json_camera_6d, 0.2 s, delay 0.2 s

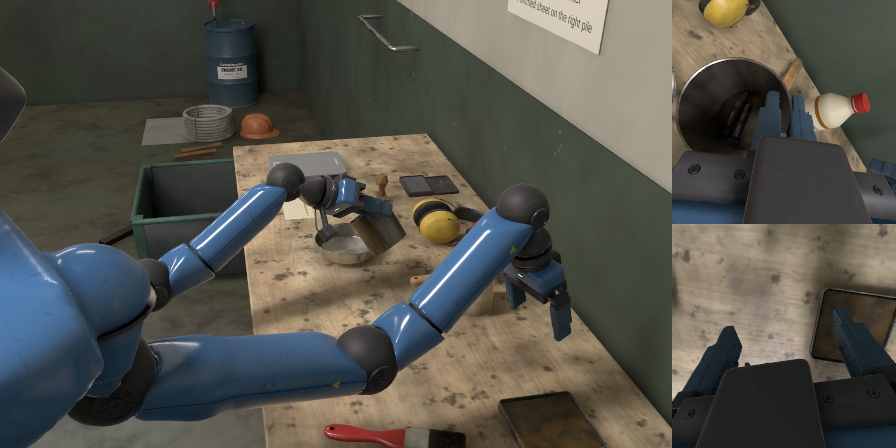R 337 150 1130, 28 77 57, 47 41 -78, 94. L 98 -27 1404, 87 24 44, 49 -24 -84, 12. Camera 812, 0 -88 -47
{"right": {"position": [0.337, 0.150, 1.130], "rotation": [0.838, -0.486, 0.247, 0.469, 0.413, -0.780], "gripper": 0.094}, "left": {"position": [0.098, -0.027, 1.404], "rotation": [0.097, -0.943, 0.320, 0.486, -0.235, -0.842], "gripper": 0.012}}

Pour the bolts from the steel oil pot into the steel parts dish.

{"right": {"position": [0.337, 0.150, 1.130], "rotation": [0.838, -0.486, 0.247, 0.469, 0.413, -0.780], "gripper": 0.094}, "left": {"position": [0.106, -0.051, 1.472], "rotation": [-0.087, -0.892, 0.444, 0.477, -0.428, -0.767], "gripper": 0.001}}
